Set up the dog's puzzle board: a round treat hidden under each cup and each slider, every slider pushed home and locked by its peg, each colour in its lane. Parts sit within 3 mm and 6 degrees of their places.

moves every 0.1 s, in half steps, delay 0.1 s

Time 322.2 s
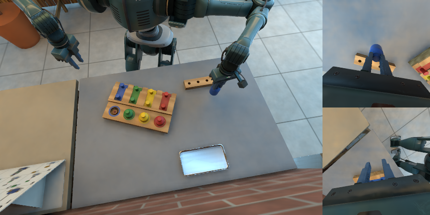C567 R397641369500600500526500597032e346569422 L560656343501600500404500473021e600606409

L391482481501500502500
L389484482
L388484480
L388484480
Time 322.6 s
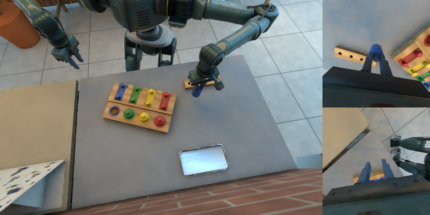C567 R397640369500600500526500597032e346569422 L536653339500600500404500473021e596602388

L388484480
L389484482502500499500e430478397
L391482481e422476404
L388482480e417472414
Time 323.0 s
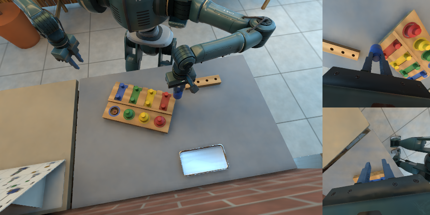C567 R397641369500600500526500597032e346569422 L513649334501600500404501473021e584599366

L388484480e414480423
L389484482e408484431
L389482482e402484440
L390482479e399484449
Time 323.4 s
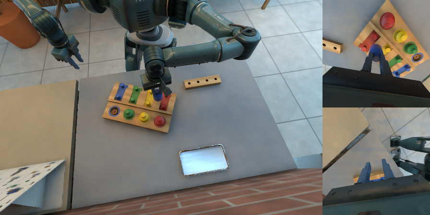C567 R397640369500600500526500597032e346570422 L489646330501600500404501473021e564594348

L388482480e396480459
L388484480
L387488478
L388494480
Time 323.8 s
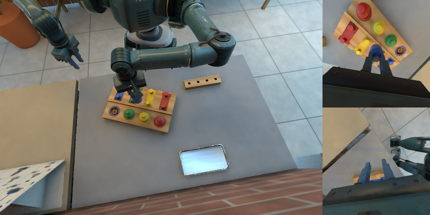C567 R397640369500600500526500597032e346570422 L465642326501600500404501473021e541590339

L391510481
L394528480
L414556482
L437574487
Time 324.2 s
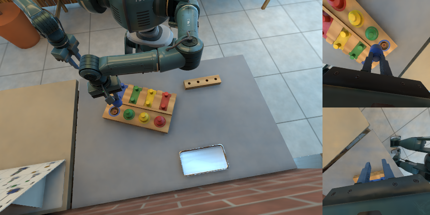C567 R397640369500600500526500597032e346570422 L442645322501600500404501473021e518591337

L466574492499500503500
L488558496
L499534496
L502516499
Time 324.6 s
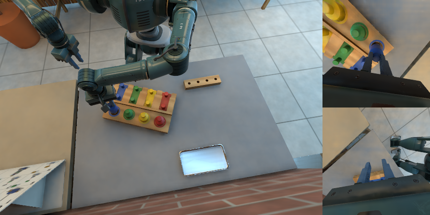C567 R397640369500600500526500597032e346570422 L436659321500600500404500473021e509598337

hold
L502502499
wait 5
L499502498
L496504495
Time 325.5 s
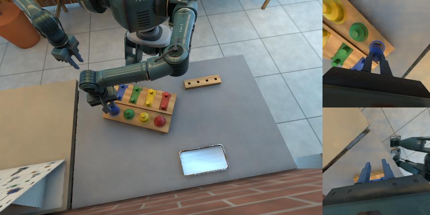C567 R397640369500600500526500597032e346570422 L436660320500600500404500473021e509599337

L496506495
L499508498
L500510500
L500510500
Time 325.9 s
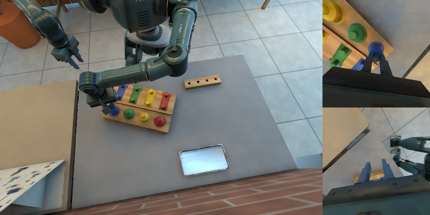C567 R397640369500600500526500597032e346570422 L435662320500600500404500473021e508600337

L500510500
L500510500
L500512500
L500510500
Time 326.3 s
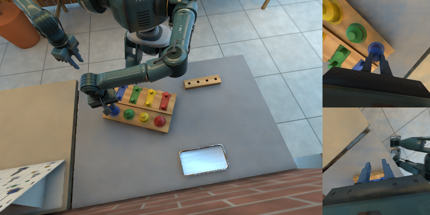C567 R397640369500600500526500597032e346570422 L436664320500600500404500473021e508601337

L500510500
L500510500
L500508500
hold
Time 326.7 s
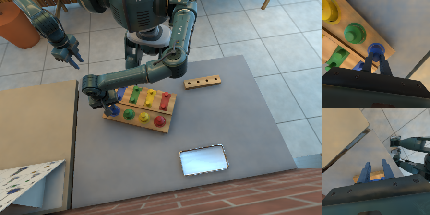C567 R397640369500600500526500597032e346570422 L436666320500600500404500473021e508602337

hold
hold
L500502500500500500512
hold
hold
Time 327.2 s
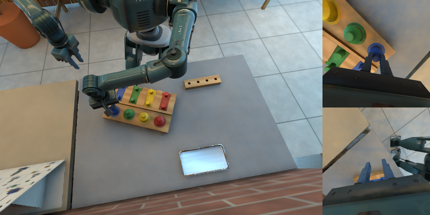C567 R397640369500600500526500597032e346570422 L435666320500600500404500473026e508603337

hold
hold
hold
L503474501
L509448508
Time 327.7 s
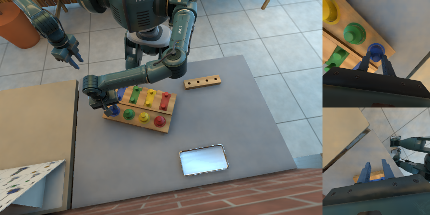C567 R397640369500600500526500597032e346570422 L435667320500600500404500473033e508603337

L526438529
L547446554502500499537
L562462568
L569478574
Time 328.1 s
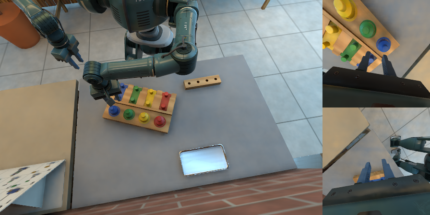C567 R397640369500600500526500597032e346570422 L442654327500600500404500473039e515597336

L569486576
L569488576
L572488577e560482510
L572488579
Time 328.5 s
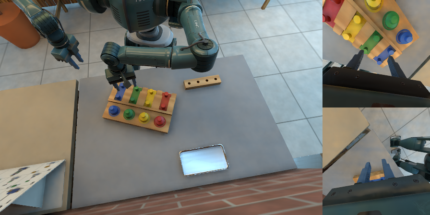C567 R397640369500600500526500597032e346570422 L457651343499600500404499473070e530594336

L570488578501500497500
L569488576
L569488574
L566490571
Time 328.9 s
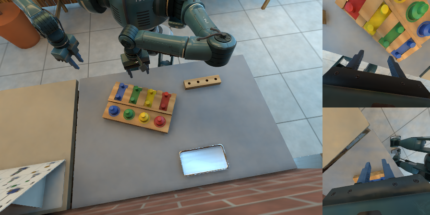C567 R397641369500600500526500597032e346570422 L471648359500600499404500473070e542591339

L552492556
L537494541
L518496522
hold
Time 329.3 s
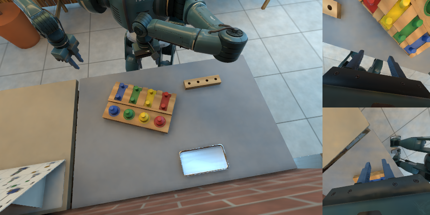C567 R397640369500600500526500597032e346570422 L481646370500600500404499473070e550589342

hold
L500502500
hold
hold
hold
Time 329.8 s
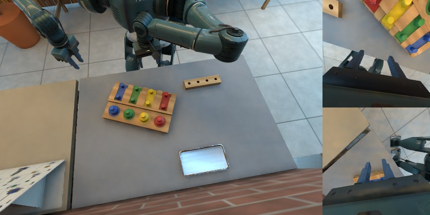C567 R397640369500600500526500597032e346570422 L481647370500600500404500473070e550589342

hold
hold
hold
hold
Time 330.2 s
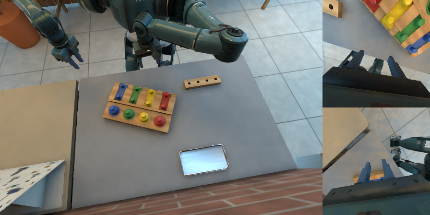C567 R397640369500600500526500597032e346570422 L481647370500600500404500473070e550589342

hold
hold
hold
hold
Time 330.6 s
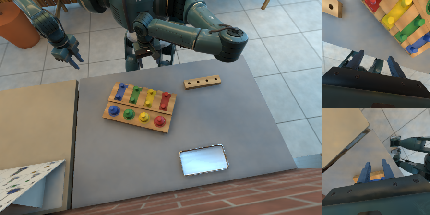C567 R397640369500600500526500597032e346570422 L481647370500600500404500473070e550589342

done
